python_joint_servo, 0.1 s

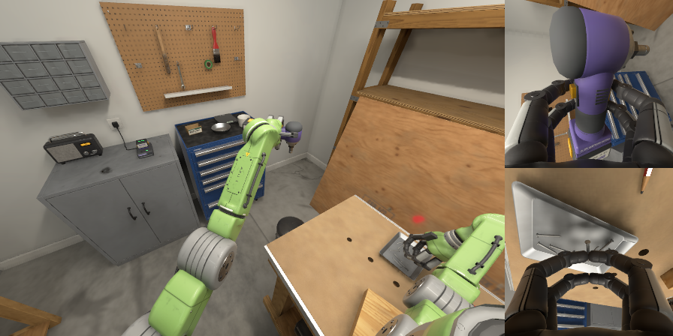R joints 61 29 33 43 79 -147 -141, 398 -615 45, 19 28 -94, -83 56 0, 0, tips 18 -7 130, 18 7 130, -18 6 130, -18 -6 131. L joints -29 27 66 35 11 -71 29, 745 -136 398, 87 -34 -37, -36 9 -93, 45, tips 18 38 146, 18 -23 145, -18 -24 146, -18 32 146. Torso joints 750. Base. Camera 123 -9 709, 78 -4 -62, -5 -100 0
right.servo_j([1.071, 0.509, 0.570, 0.749, 1.377, -2.571, -2.466])
right.gripper.move(0.000)
right.move_thumb(0.018, -0.007, 0.130)
right.move_index(0.018, 0.007, 0.130)
right.move_middle(-0.018, 0.006, 0.130)
right.move_ring(-0.018, -0.006, 0.131)
left.servo_j([-0.506, 0.479, 1.153, 0.607, 0.198, -1.235, 0.506])
left.gripper.move(0.045)
left.move_thumb(0.018, 0.038, 0.146)
left.move_index(0.018, -0.023, 0.145)
left.move_middle(-0.018, -0.024, 0.146)
left.move_ring(-0.018, 0.032, 0.146)
torso.move(0.750)
base.move(0.000, 0.000, 0.000)

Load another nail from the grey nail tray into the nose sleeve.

right.servo_j([1.073, 0.514, 0.610, 0.714, 1.414, -2.612, -2.434])
right.move_thumb(0.018, -0.005, 0.129)
right.move_index(0.018, 0.004, 0.128)
right.move_middle(-0.018, 0.003, 0.129)
right.move_ring(-0.018, -0.003, 0.129)
left.servo_j([-0.508, 0.479, 1.159, 0.607, 0.200, -1.243, 0.509])
left.gripper.move(0.030)
left.move_thumb(0.018, 0.008, 0.137)
left.move_index(0.019, 0.011, 0.129)
left.move_middle(-0.017, 0.011, 0.129)
left.move_ring(-0.017, -0.013, 0.127)
